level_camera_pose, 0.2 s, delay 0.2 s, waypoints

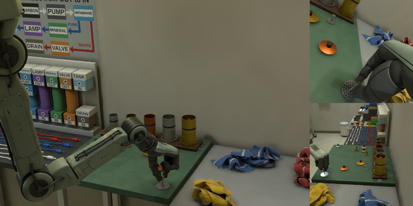R -1 847 1488, 3 100 3, 76 -4 65, 1, tips 19 40 148, 22 67 150, 8 52 89, -13 48 79. Base. Camera 895, -1 36 93, 100 4 0
R500712622503600503576496565001t500500500i500500500m500500500r500500500 B500500500

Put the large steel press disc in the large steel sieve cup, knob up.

R500709622503600503576496565000t501513496i502489496m500500497r500500497
